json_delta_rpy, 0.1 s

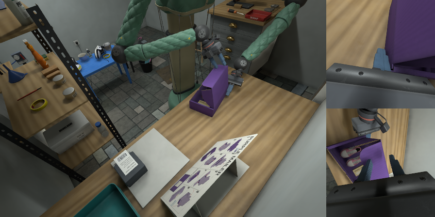R 596 -133 252, 53 30 -79, 69 39 61, 45. L 653 -80 31, 38 -67 -64, -87 -50 0, 0. Base. Camera 1234 -705 860, -63 18 -76, 41 90 -13

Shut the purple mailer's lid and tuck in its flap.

{"right": {"position": {"x": -0.4, "y": 0.0, "z": -5.2}, "rotation": {"roll": -2.0, "pitch": 3.4, "yaw": 0.0}, "grip": 0.42}}
